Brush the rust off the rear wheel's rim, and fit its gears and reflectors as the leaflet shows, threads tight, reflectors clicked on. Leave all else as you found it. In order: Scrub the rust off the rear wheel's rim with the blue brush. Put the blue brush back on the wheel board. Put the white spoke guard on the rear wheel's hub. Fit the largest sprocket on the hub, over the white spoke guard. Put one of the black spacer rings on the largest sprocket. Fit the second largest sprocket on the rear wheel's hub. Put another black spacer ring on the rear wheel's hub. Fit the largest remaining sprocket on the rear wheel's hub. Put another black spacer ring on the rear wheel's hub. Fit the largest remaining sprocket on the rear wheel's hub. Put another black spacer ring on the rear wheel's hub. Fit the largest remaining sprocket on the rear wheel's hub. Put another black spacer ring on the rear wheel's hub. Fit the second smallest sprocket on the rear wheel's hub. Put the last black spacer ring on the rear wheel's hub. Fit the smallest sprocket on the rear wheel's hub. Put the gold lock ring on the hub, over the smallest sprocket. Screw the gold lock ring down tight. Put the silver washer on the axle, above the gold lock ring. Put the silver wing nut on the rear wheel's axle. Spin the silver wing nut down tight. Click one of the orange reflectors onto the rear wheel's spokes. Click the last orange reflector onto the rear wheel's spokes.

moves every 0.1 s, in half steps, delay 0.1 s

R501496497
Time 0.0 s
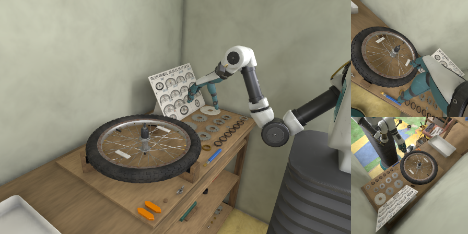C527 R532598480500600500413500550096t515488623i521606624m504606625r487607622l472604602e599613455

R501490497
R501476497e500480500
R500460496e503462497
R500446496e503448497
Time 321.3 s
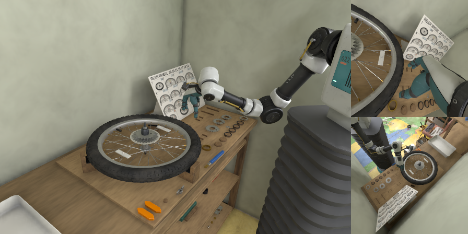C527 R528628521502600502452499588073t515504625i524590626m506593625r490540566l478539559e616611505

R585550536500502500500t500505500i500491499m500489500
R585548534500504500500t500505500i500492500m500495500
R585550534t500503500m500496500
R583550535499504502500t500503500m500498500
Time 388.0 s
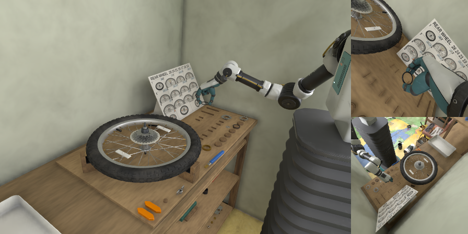C527 R547632563499600500404499527035t515522624i524572625m507573625r490543556l478541551e636600514

hold
B500501504
B502503515
B504505531
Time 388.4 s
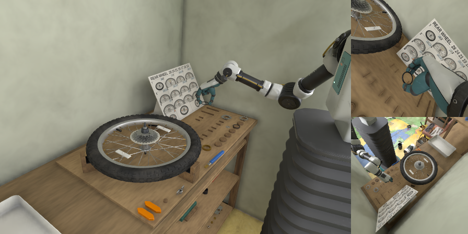C527 R545632562499600500404499526035t515522624i524572625m507573625r490543556l478541551e634600514

B505508546
R496498496501500499500 B506511558
B506513565
B507513570
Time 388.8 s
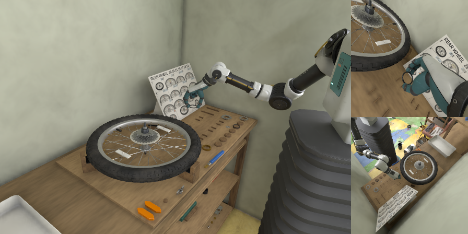C527 R522632544499600500401499512035t515522624i524572625m507573625r490543556l478541551e615600508

Rt502518495 B507513568
B506512563
B505510554
B504507541
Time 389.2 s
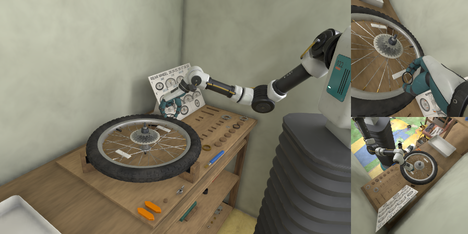C527 R496632515500600500400500492035t515522624i524572625m507573625r490543556l478541551e595600499

B503504525
hold
hold
hold
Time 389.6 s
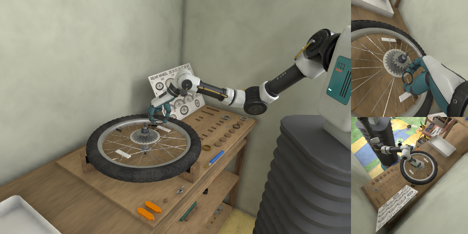C527 R489632505500600500401500486035t515522624i524572625m507573625r490543556l478541551e590600496

hold
hold
R491482488
R482466481500502500500
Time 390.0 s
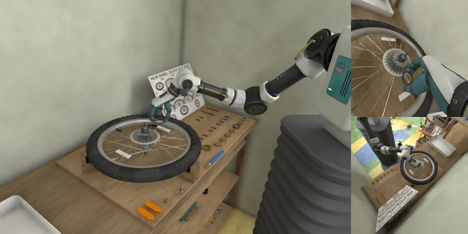C527 R489632505499600500401499486035t515522624i524572625m507573625r490543556l478541551e589600495

R469452469500504500500
R455448458500506500500
R445462449500508500500
R444484447500506500500
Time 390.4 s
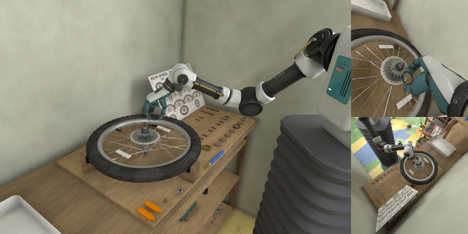C527 R481623498499600500401499490035t515522624i524572625m507573625r490543556l478541551e578598486

R461512462502504499500
R482530481
R498538494501502502500
R504532499t503518496
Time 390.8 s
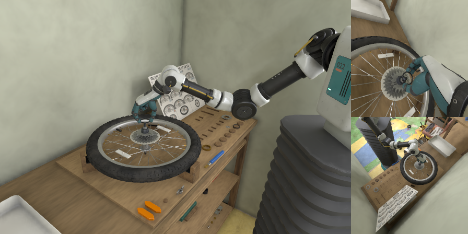C527 R473627492500600500400500492035t515522624i524572625m507573625r490543556l478541551e574598478

R504518499
hold
hold
hold
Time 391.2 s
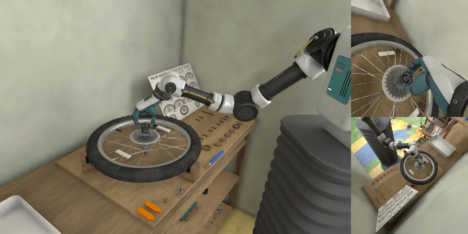C527 R474631492499600500400499493035t516522624i524572625m507572625r490543556l478541551e574598478

hold
hold
hold
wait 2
R502506499502500499500t500518496i498491499
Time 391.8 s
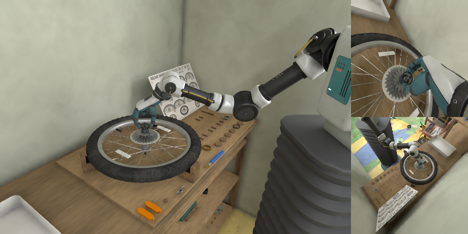C527 R474631492499600500400499493035t516522624i524572625m507572625r490543556l478541551e574598478

R503516501504500499500
R503518501
R502514499
R501510497501500502500
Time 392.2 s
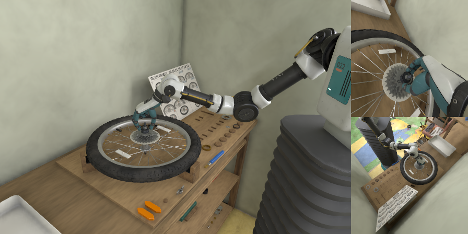C527 R474635492500600502400500493035t516522624i523572626m506573625r490543556l478541551e574599477

R501508497
R503504497
hold
R502498499
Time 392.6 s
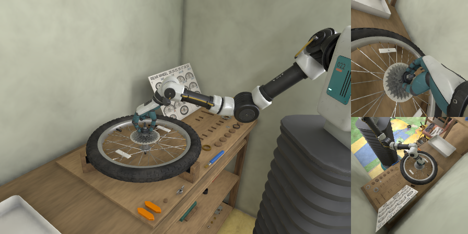C527 R474636492499600502400499493034t515523624i523572626m506571625r490543556l478541551e575599477

hold
Rt501514497i499492498m500495498
Rt500505499i500497499m500498499
Rt500499500i500501500m500501500
Rt500497500i500503500m500503500
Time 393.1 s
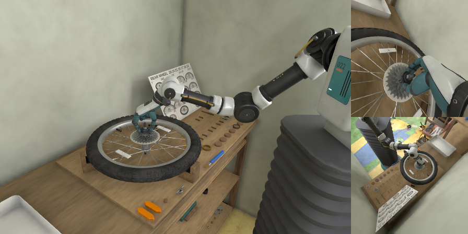C527 R474636492499600502400499493035t515522624i523573626m506571624r490543556l478541551e575599477

Rt500495500i500505500m500506500
Rt500492500i500508500m500510501r500500503l501499504
Ri500505500m500507501r500499504l500499503
Rt500496500m500503501r500498507l501498506
